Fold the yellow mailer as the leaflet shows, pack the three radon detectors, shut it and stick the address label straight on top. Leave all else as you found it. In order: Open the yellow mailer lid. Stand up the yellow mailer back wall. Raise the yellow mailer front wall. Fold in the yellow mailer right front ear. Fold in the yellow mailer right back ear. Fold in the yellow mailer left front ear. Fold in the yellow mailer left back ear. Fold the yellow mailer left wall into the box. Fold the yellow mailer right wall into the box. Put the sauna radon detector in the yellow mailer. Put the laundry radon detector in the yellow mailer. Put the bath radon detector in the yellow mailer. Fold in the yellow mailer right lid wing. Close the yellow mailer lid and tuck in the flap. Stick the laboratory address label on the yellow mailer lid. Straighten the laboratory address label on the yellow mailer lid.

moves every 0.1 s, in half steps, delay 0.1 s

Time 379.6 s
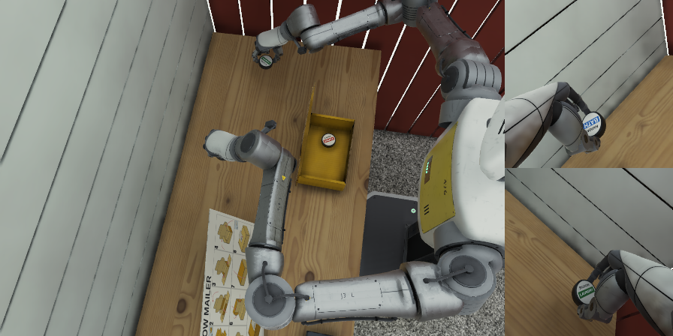C570 R492811461488599500401488500029t513519634i516580636m507548568r489546560e612757467 L463766357488599506589513457029t513481634i517420635m507452568r489454560e498721252

Rt500514498 Lt501485498 B445506500
Rt500514498 Lt501485498 B439507500
Rt500514498 Lt501485498 B436507500
Rt500514498 Lt501485497 B437507500
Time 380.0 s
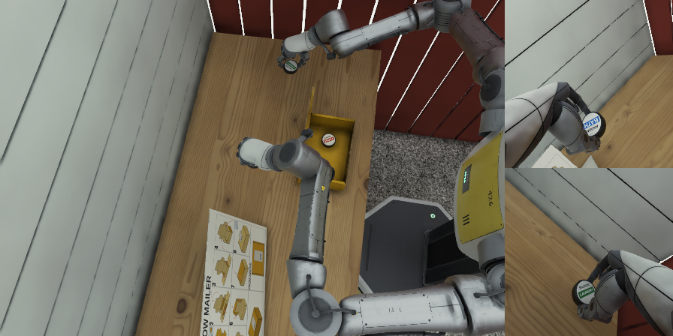C570 R517811454488599500401488500029t513519634i516580636m507548568r489546560e636757460 L487766349488599506589514457029t513481634i517420635m507452568r489454560e522721245

Rt500514498 Lt501485497 B441507500
Rt500514498 Lt501485498 B448506500
Rt500514498 Lt501485498 B458505500
Rt500514498 Lt501485498 B470503500
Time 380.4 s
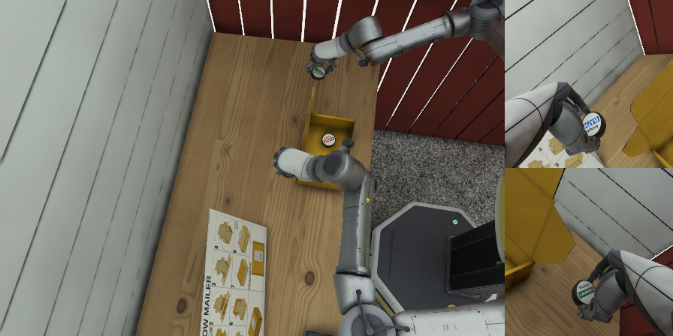C570 R538810447487599500401487500029t513519634i516580636m507548568r489546560e657757453 L509765343487599506589514457029t513481634i517420635m507452568r489454560e543721239

Rt500514498 Lt501485498 B484502500
Rt500514498 Lt501485498
Rt500514498 Lt501485498
Rt500514498 Lt501485498
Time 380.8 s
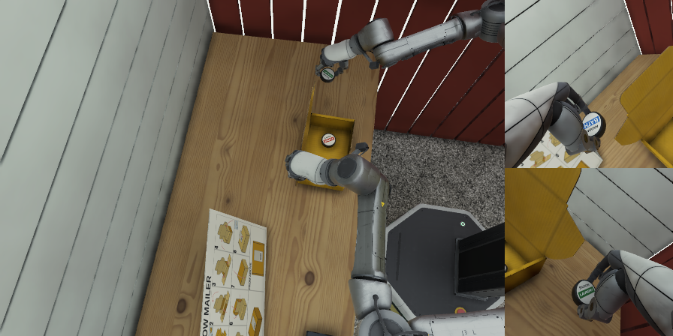C570 R541811446488599500401488500029t513519634i516580636m507548568r489546560e661757452 L512766342488599506589514457029t513481634i517420635m507452568r489454560e547722238

Rt500514498 Lt501485498
Rt500514498 Lt501485498
Rt500514498 Lt501485497
Rt500514498 Lt501485497
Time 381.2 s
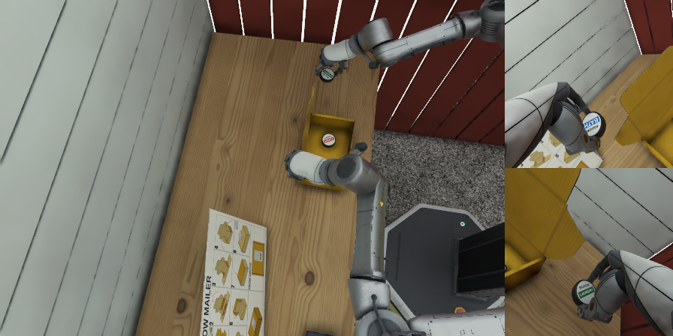C570 R542811446487599500401487500029t513519634i516580636m507548568r489546560e661757452 L512766342488599506589514457029t513481634i517420635m507452568r489454560e547721237

Rt500514498 Lt501485498
Rt500514498 Lt501485498
Rt499514498
R508496494501498498500t499514498 L508500494
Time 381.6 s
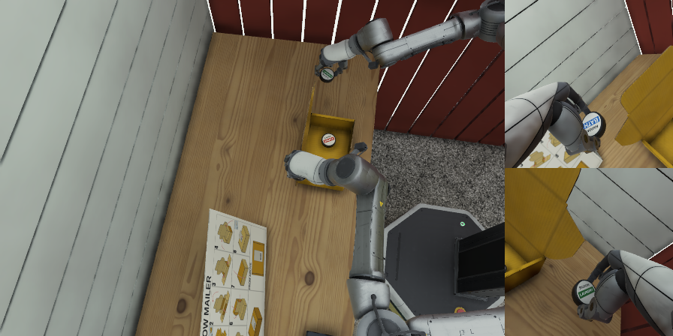C570 R542811446488599500401488500029t513519634i516580636m507548568r489546560e661757452 L512766342488599506589514457029t513481634i517420635m507452568r489454560e547721237

R529490480500492494500t499514498 L532502485
R550482461502484488500t499514498 L560504471
R559478439500482485500t499515498 L580508460
R550480422500484485500t499515498 L587514457e506512468
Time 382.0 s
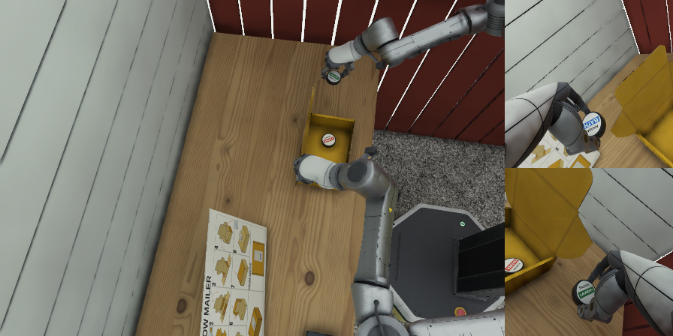C570 R550808439494600500401494492029t513519634i516580636m507548568r489546560e665750455 L522767337487599507589514457029t513481634i517420635m507452568r489454560e548723233

R525490407499490489500t499515498 L585528458e506512468
R501500399500496494500t499514498 L576544459499500497500e507526477
R483508396499500496500t499514498 L560566465497500495500e509544480
R472506398499504497500t499514497 L543580470496500494500e510554482
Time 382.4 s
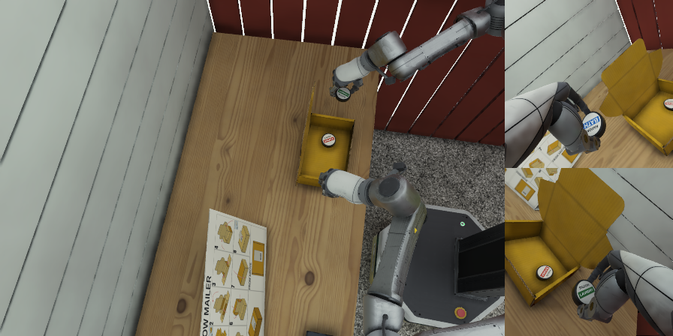C570 R552807419500600501401500488029t513519634i516580636m507548568r489546560e660755453 L538775329488599506589514457029t513481634i517420635m507452568r489454560e550729227

R469510400498506499500t499514497 L531590474496500494500e511558485
R471508400t499514498 L524584478497500495500e513554485
R471508400500504500500t499514498 L518570483499500496500e513544487
R471512400500506500500t499514498 L515550486499500497500
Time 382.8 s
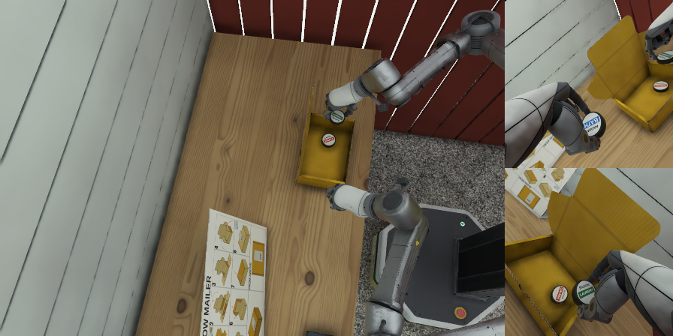C570 R545809399500600500400500491029t513518634i516580636m507548568r489546560e647768445 L543792325491600504590510457029t513481634i517420635m507452568r489454560e552740224

R473524407499506502500t499515498 L509528492
R477540421499504502500t499515498
R487562450t499515498
R495578475t499514498
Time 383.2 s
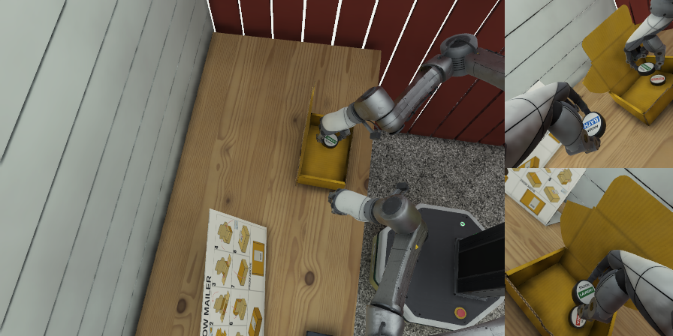C570 R540818383500600500400500495029t513519634i516580636m507548568r489546560e638779434 L544796324492600504590509457029t513481634i517420635m507452568r489454560e553742223

R502584494t499514498
R503580499t499514498
R503564499t499515498
R503548499t499515498
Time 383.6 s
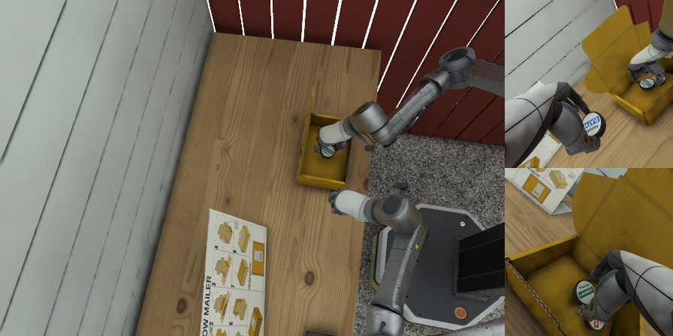C570 R540834382500600499400500494029t513519634i516580636m507548568r489546560e641786429 L544796324492600504590509457029t513481634i517420635m507452568r489454560e553742223

R502534501t499515498
R502526501502502501500t499510498i501490498
R503514499t500503500i501497500
Rt500499500i500501500
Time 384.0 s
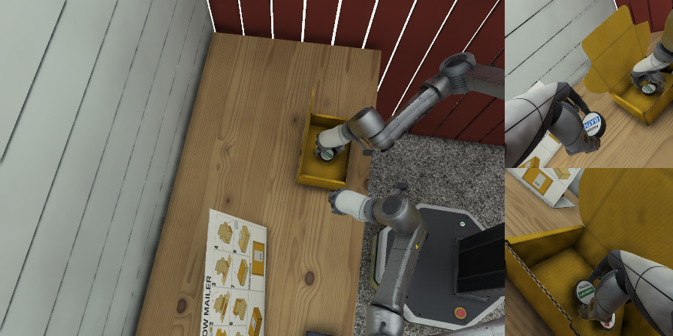C570 R540840382500600500400500495030t513518634i516580636m507548568r489546560e643789427 L544796324492600504590509457029t513481634i517420635m507452568r489454560e553742223

hold
R500498500i500501500
Rt500499500i500501500
Rt500497500i500503500
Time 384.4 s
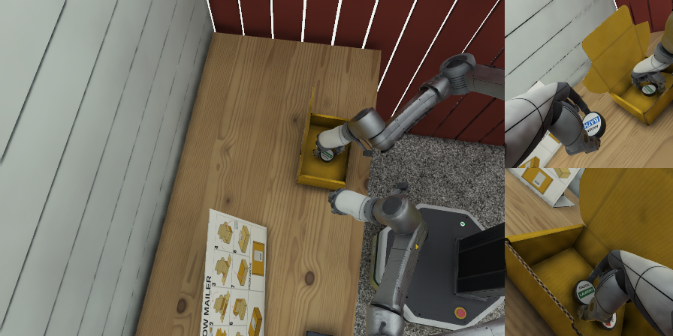C570 R540840382500600500400500495032t513517634i516582636m507548568r489546560e643789427 L544796324492600504590509457029t513481634i517420635m507452568r489454560e553742223

Rt499496500i500503500
Rt500498500i500503500m500499503r500499503
Rt500501500m500499507r500499506
Rm500498508r500499506
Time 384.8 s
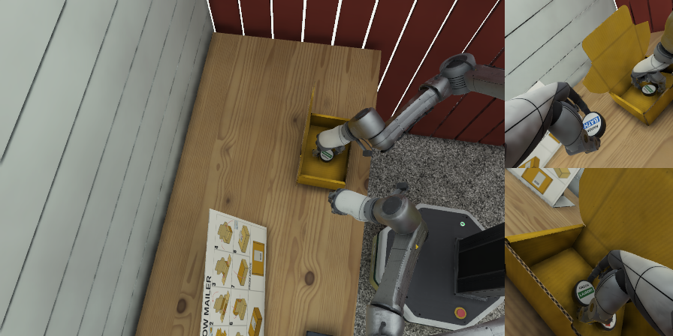C570 R540839382500600500400500495036t513514634i516586636m507547571r489545563e643789427 L544796324492600504590509457029t513481634i517420635m507452568r489454560e553742223

Rm500500507r500499506
Rm500500505r500499505
Rm500501504r500499504
Rm500500502
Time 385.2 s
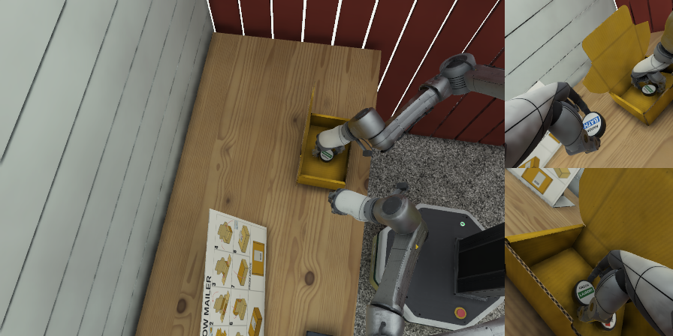C570 R540839382500600500400500495035t513515634i516586636m507547579r489544571e643789427 L544796324492600504590509457029t513481634i517420635m507452568r489454560e553742223

Rm500500501
hold
L500500500
R502500501
Re496494505
hold
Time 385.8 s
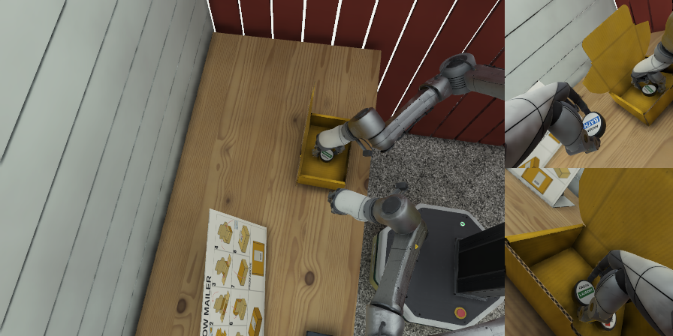C570 R540840382500600500400500495035t513515634i516586636m507547580r489544571e643789427 L544796324492600504590509457029t513481634i517420635m507452568r489454560e553742224

hold
R503494499
R503470499
R501440498
